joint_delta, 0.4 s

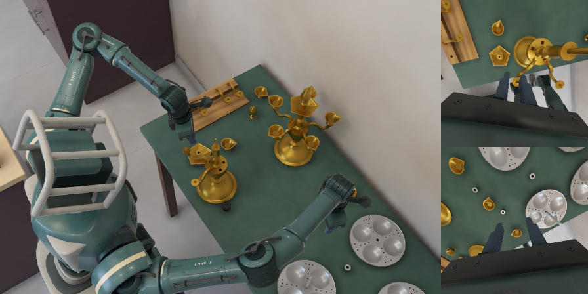R joints 110 33 -124 55 -63 83 -143, 598 -324 986, -1 -1 -100, -37 -93 1, 46. L joints 120 41 -113 118 101 -70 -132, 420 125 997, 18 -9 -98, -43 -90 1, 20. Torso joints 365. Base. Camera 20 -672 2403, 28 44 -86, 84 -54 0

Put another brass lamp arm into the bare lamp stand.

L526493478430600409685500 B500500500
